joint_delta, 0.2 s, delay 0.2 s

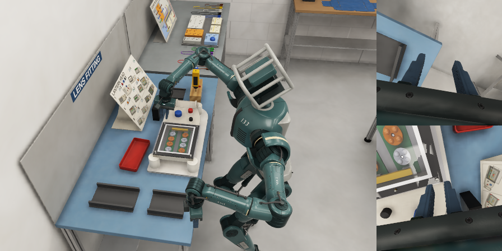R joints 119 50 -117 102 -79 79 -26, 483 -257 155, 11 -3 -99, 95 -28 11, 19. L joints 125 78 -115 105 99 -97 23, 398 415 175, 1 -1 -100, 5 100 -1, 50. Torso joints 377. Base. Camera 486 1135 1364, -7 -73 -68, -99 12 -2

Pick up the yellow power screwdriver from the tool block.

R499498500499500500500500 L499500500499500501499500 B512536450
